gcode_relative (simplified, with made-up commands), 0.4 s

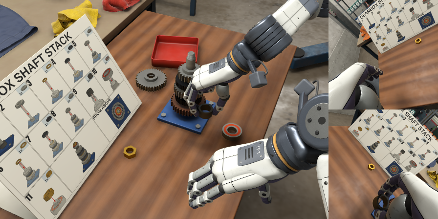R 598 -144 864, 0 -1 -100, 100 2 0, 26, tips 15 27 124, 24 68 125, 6 67 125, -10 43 56, -22 42 51. L 543 121 929, 0 0 -100, -100 0 0, 96, tips 15 12 123, 21 -106 124, 4 -106 125, -13 -107 122, -28 -104 102. Base. Camera 600 469 1435, 11 -72 -69, -99 -16 0

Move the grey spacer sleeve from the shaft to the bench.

T1 G91 G1 X-7.2 Y14.1 Z-81.5 A0.2 B0.2 C4.1 S10.8
T1 M100 (thumb) 0.3 -3.2 1.0
T1 M100 (index) 0.5 2.7 0.9
T1 M100 (middle) 0.1 1.8 2.1
